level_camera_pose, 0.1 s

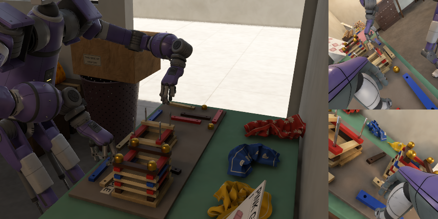R -195 587 959, 0 100 -1, 94 0 -33, 28, tips 15 25 124, 24 69 126, 6 68 126, -10 40 66. L 19 526 1335, 0 100 0, 42 0 91, 27, tips 15 -26 124, 24 -68 125, 6 -68 125, -10 -41 64. Base. Camera 634, 0 39 92, 100 -1 0
R451647490500600499594500467028t500500500i500500500m500500500r500500500 L505631584500600500542500591027t500500500i500500500m500500500r500500500 B500500500

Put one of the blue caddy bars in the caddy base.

L510632599500600500545500590028i500501500
